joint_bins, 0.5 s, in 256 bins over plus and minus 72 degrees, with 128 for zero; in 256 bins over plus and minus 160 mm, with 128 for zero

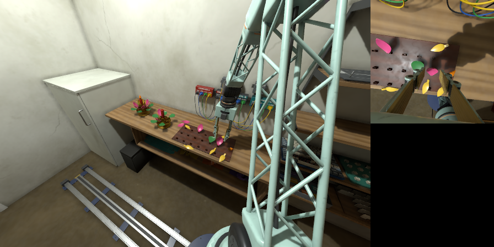R joints 26 29 120 0 34 22, 585 -273 91, -5 3 -100, -75 -66 2, 52. Torso joints 18. Base. Head -20 37. Camera 62 181 682, 75 -27 -60, -34 -94 0

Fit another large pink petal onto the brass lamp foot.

128 129 129 128 126 128 76 128 128 128 128 128 128
